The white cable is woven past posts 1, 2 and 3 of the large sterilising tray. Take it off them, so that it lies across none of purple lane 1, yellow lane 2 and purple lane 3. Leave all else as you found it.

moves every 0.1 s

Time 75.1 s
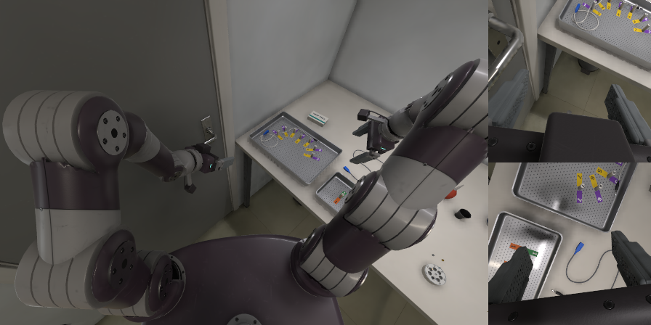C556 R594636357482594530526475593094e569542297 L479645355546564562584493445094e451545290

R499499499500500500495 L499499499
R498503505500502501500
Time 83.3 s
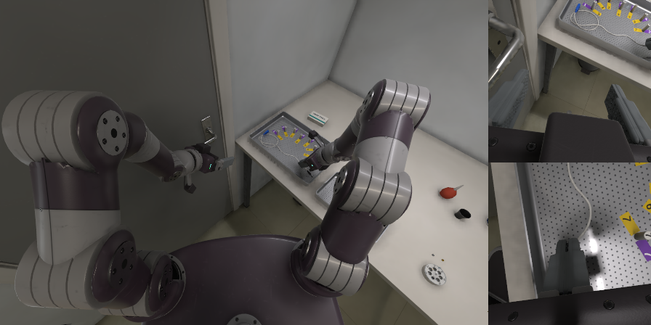C556 R560680369468588534574500568001e568566324 L479645355546564562584493445094e451545290

R494516505
R496509502
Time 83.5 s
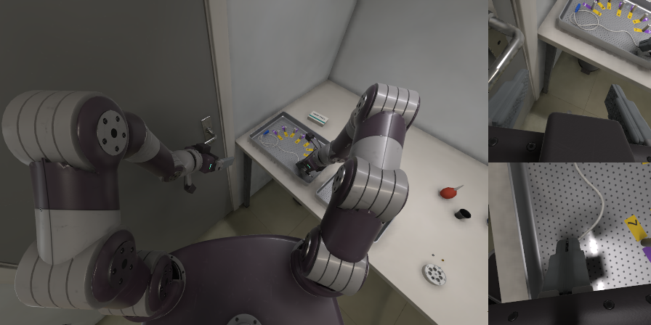C556 R558684370468588534574500568001e568569326 L479645355546564562584493445094e451545290

hold
hold
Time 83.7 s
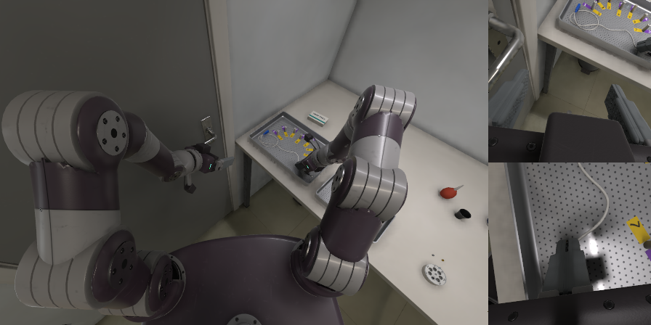C556 R558685371468588534574500568001e568570327 L479645355546564562584493445094e451545290

hold
hold
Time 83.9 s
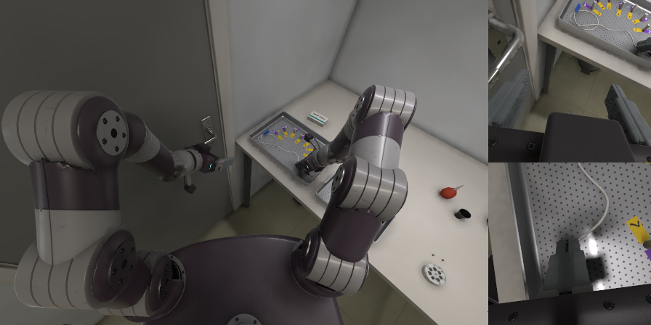C556 R558684371468588535574500568001e568570327 L479644355546564562584493445094e451545290

hold
hold
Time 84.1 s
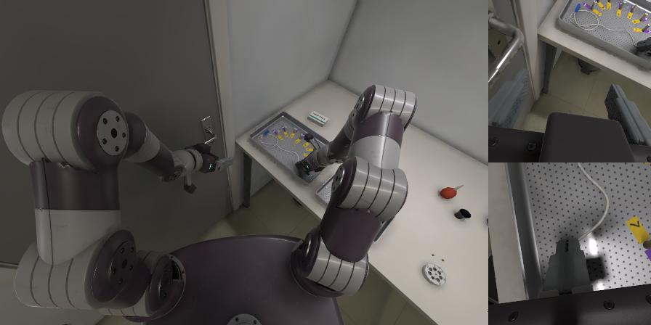C556 R558684371468588535574500568001e568570327 L479645355546564562584493445094e451545290

R499499499501500500521
hold
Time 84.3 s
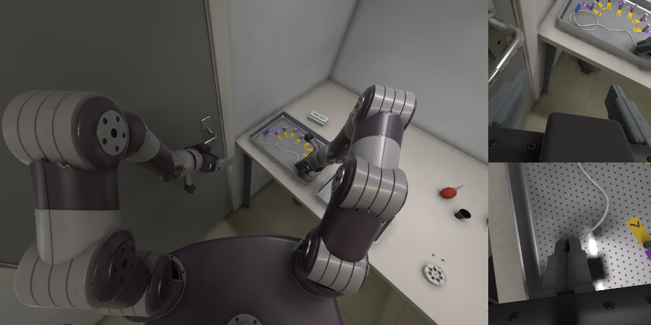C556 R558685371468588535574500568019e568570326 L479645355546564562584493445094e451545290

R500498499500500500500
hold
